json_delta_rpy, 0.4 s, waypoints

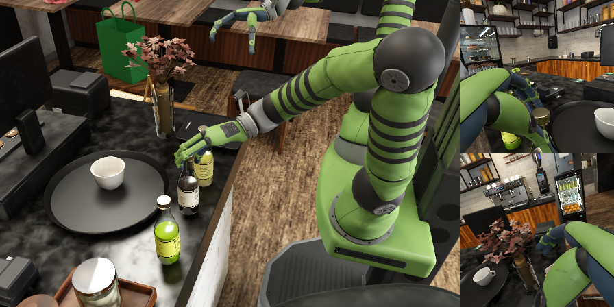R 530 -153 301, 22 73 -64, 98 -18 13, 118, tips 15 -28 141, 23 110 144, 6 110 144. L 520 286 168, 61 15 -78, -35 -83 -43, 58, tips 15 -4 146, 23 -77 144, 6 -78 144. Camera 259 990 772, 17 -77 -61, -97 -25 4

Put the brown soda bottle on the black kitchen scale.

{"right": {"position": {"x": -0.2, "y": 0.0, "z": 0.1}}, "left": {"position": {"x": 2.0, "y": -1.7, "z": -5.8}, "rotation": {"roll": 0.0, "pitch": -0.1, "yaw": 0.0}, "grip": 0.48, "thumb": {"thumb_x": 0.0, "thumb_y": -2.4, "thumb_z": 0.0}, "index": {"index_x": 0.0, "index_y": 2.5, "index_z": 0.0}, "middle": {"middle_x": 0.0, "middle_y": 2.5, "middle_z": 0.0}}}
